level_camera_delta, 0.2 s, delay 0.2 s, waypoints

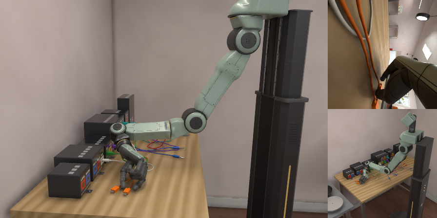R -124 509 989, -21 61 -76, 95 -4 -30, 15, tips 19 32 148, 20 80 150, 8 52 90, -13 49 80. Base. Camera 525, 0 20 98, 100 -1 0

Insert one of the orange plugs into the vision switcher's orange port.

R498500492500500500499t500500500i500500500m500500500r500500499 B500500500
